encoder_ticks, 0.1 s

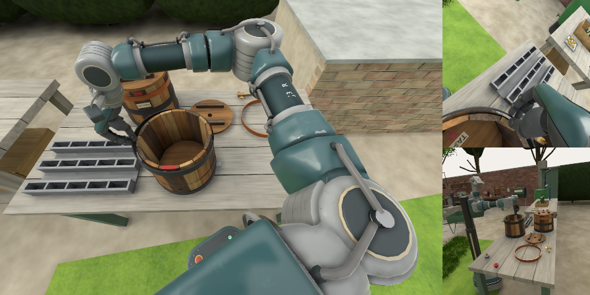R joints 95 24 -92 96 94 -70 1, 500 53 228, -11 -28 -95, 32 90 -30, 1, tips 15 39 124, 23 55 125, 6 56 125, -10 42 56, -22 42 51. Torso joints 692. Base. Head -31 58. Camera 114 -39 629, 45 -28 -85, -52 -85 0
3127,2323,999,3136,3121,1250,2065,1,15,39,124,23,55,125,6,56,125,-10,42,56,-22,42,51,692,0,0,2048,1691,2705

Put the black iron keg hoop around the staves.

3131,2316,999,3129,3126,1241,2064,3,15,38,123,23,56,124,6,59,125,-10,42,56,-21,42,51,692,0,0,2048,1691,2705
